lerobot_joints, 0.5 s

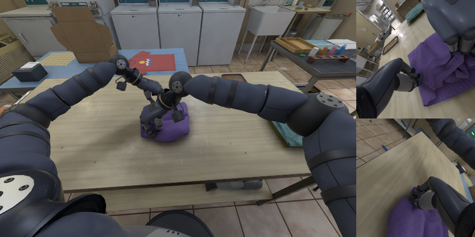R joints 91 -3 -92 83 110 -56 -33, 387 206 893, 1 -1 -100, -39 92 -1, 0, tips 15 40 125, 24 50 126, 6 52 127, -10 41 57, -22 41 51. L joints 62 61 -56 95 103 -69 -41, 537 267 888, 2 -4 -100, -39 92 -5, 0, tips 14 -40 125, 26 -47 125, 5 -51 125, -10 -41 57, -22 -41 52. Torso joints 598. Base. Head 18 48. Camera 125 25 1308, 64 21 -74, 31 -95 0
{"right_j1.pos": 90.6, "right_j2.pos": -2.6, "right_j3.pos": -92.1, "right_j4.pos": 83.3, "right_j5.pos": 109.8, "right_j6.pos": -56.2, "right_j7.pos": -33.5, "right_grip.pos": 0, "right_thumb_x.pos": 14.7, "right_thumb_y.pos": 40.0, "right_thumb_z.pos": 125.4, "right_index_x.pos": 24.1, "right_index_y.pos": 50.5, "right_index_z.pos": 125.5, "right_middle_x.pos": 6.5, "right_middle_y.pos": 52.1, "right_middle_z.pos": 126.5, "right_ring_x.pos": -9.9, "right_ring_y.pos": 41.5, "right_ring_z.pos": 56.6, "right_little_x.pos": -21.7, "right_little_y.pos": 41.3, "right_little_z.pos": 51.2, "left_j1.pos": 62.0, "left_j2.pos": 61.2, "left_j3.pos": -55.5, "left_j4.pos": 94.9, "left_j5.pos": 102.6, "left_j6.pos": -69.3, "left_j7.pos": -40.6, "left_grip.pos": 0, "left_thumb_x.pos": 13.8, "left_thumb_y.pos": -40.5, "left_thumb_z.pos": 124.9, "left_index_x.pos": 26.4, "left_index_y.pos": -47.3, "left_index_z.pos": 124.7, "left_middle_x.pos": 5.1, "left_middle_y.pos": -51.0, "left_middle_z.pos": 125.0, "left_ring_x.pos": -9.5, "left_ring_y.pos": -41.0, "left_ring_z.pos": 57.2, "left_little_x.pos": -21.6, "left_little_y.pos": -40.8, "left_little_z.pos": 51.8, "t1.pos": 597.8, "forward.pos": 0.0, "left.pos": 0.0, "turn_left.pos": 0.0, "pan.pos": 18.1, "tilt.pos": 47.9}

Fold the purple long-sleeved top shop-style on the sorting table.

{"right_j1.pos": 94.8, "right_j2.pos": -3.9, "right_j3.pos": -91.6, "right_j4.pos": 82.2, "right_j5.pos": 112.7, "right_j6.pos": -58.8, "right_j7.pos": -32.4, "right_grip.pos": 0, "right_thumb_x.pos": 17.3, "right_thumb_y.pos": 65.3, "right_thumb_z.pos": 115.1, "right_index_x.pos": 20.5, "right_index_y.pos": 39.2, "right_index_z.pos": 120.8, "right_middle_x.pos": 5.1, "right_middle_y.pos": 39.0, "right_middle_z.pos": 119.6, "right_ring_x.pos": -10.4, "right_ring_y.pos": 42.9, "right_ring_z.pos": 55.7, "right_little_x.pos": -21.2, "right_little_y.pos": 40.8, "right_little_z.pos": 51.6, "left_j1.pos": 62.9, "left_j2.pos": 62.2, "left_j3.pos": -53.2, "left_j4.pos": 95.2, "left_j5.pos": 105.9, "left_j6.pos": -69.9, "left_j7.pos": -40.9, "left_grip.pos": 0, "left_thumb_x.pos": 17.7, "left_thumb_y.pos": -65.4, "left_thumb_z.pos": 114.3, "left_index_x.pos": 20.4, "left_index_y.pos": -37.4, "left_index_z.pos": 120.4, "left_middle_x.pos": 4.8, "left_middle_y.pos": -41.2, "left_middle_z.pos": 119.7, "left_ring_x.pos": -10.3, "left_ring_y.pos": -42.9, "left_ring_z.pos": 55.8, "left_little_x.pos": -21.4, "left_little_y.pos": -41.3, "left_little_z.pos": 51.4, "t1.pos": 596.3, "forward.pos": 0.0, "left.pos": 0.0, "turn_left.pos": 0.0, "pan.pos": 18.0, "tilt.pos": 48.0}
